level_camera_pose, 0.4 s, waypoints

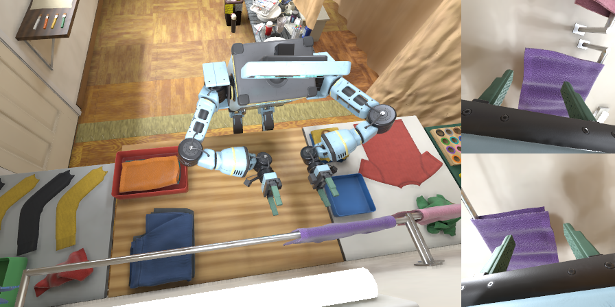R 189 817 173, 17 -21 -96, 3 98 -21, 79. L 401 819 208, 17 -21 -96, -3 -98 21, 78. Base. Camera 1835, 2 90 43, 100 -2 0
R547704293517479404503598479079 L600705302517479404497402521078 B500500500

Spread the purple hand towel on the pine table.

R551708287517456412508590457079 L603708296517457411492410543080
